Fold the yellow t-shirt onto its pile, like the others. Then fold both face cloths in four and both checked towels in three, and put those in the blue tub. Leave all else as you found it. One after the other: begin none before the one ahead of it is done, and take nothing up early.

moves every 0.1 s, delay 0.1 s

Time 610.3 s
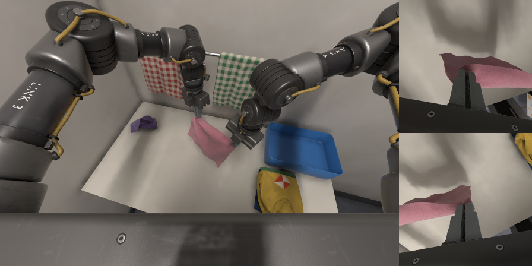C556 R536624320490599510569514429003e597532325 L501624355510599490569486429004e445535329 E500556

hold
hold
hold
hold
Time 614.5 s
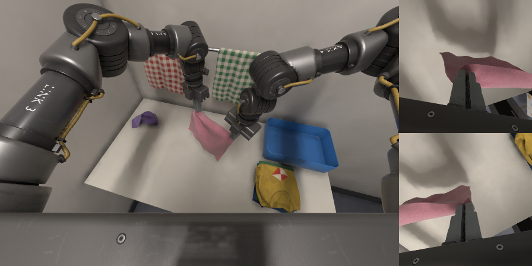C556 R536624330490599510569514429003e599533325 L500624366510599490569486429004e453537329 E500556

R500500514 L500500514 B485500500
R500500514 L500501515 B486500500
R500500512 L500500513 B487500500
R500500511e499496500 L500500511 B488500500
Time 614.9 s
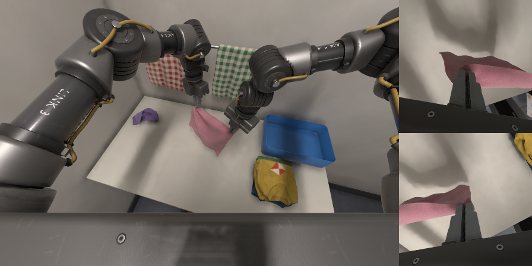C556 R536624336490599510569514429003e599534325 L501624372510599490569486429004e460539328 E500556

R500500510e499496500 L500500510 B490500500
R500499507 L500500507 B493500500
R500500505 L499500506 B495500500
R500500504 B497500500
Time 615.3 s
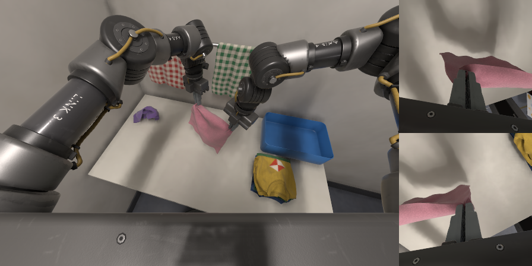C556 R536624340490599510569514429003e598533325 L500624375510599490569486429004e465541327 E500556

L500500502
hold
hold
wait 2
R505501505500498500500 L501505500500498500500
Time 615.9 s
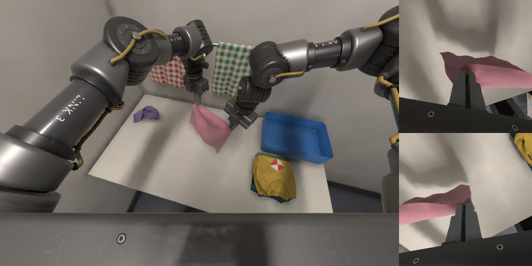C556 R536624340490599510569514429003e598533325 L501624375510599490569486429004e465541326 E500556

R510502511500495500500 L503511500500495500500
R515504516500493500500 L505518500500493500500
R517506518500491500500 L505522501501491500500
R514508514500489500500 L504523500501489500500
